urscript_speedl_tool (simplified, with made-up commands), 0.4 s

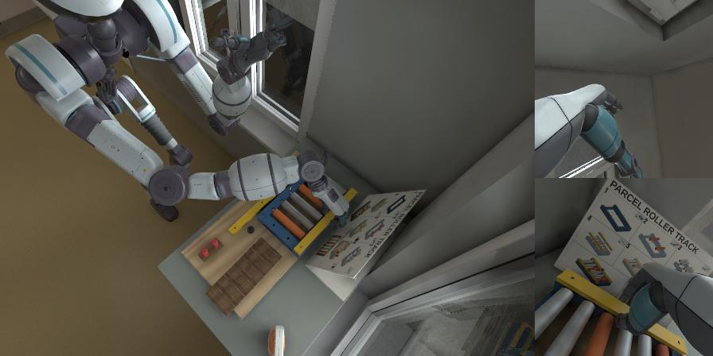R 255 1061 444, 2 100 -5, 72 -5 -70, 23, tips 22 36 153, 30 79 154, 5 80 155. L -43 487 659, -27 -73 -63, -95 30 5, 119, tips 21 14 152, 30 -130 154, 6 -130 154. Base. Camera 1937, 2 87 49, 100 -2 0

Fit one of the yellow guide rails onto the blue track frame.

right: speedl(in_tool([0.000, 0.000, 0.001, 0.00, 0.00, 0.00]), a=5)
right: rq_move(202)
right: set_thumb([-0.004, -0.055, 0.015])
right: set_index([-0.001, 0.034, 0.009])
right: set_middle([-0.001, 0.021, 0.007])
left: speedl(in_tool([0.000, 0.000, 0.000, 0.00, 0.00, 0.00]), a=5)
left: rq_move(0)
left: set_thumb([0.000, 0.000, 0.000])
left: set_index([0.000, 0.000, 0.000])
left: set_middle([0.000, 0.000, 0.000])
set_base([0.000, 0.000, 0.000])
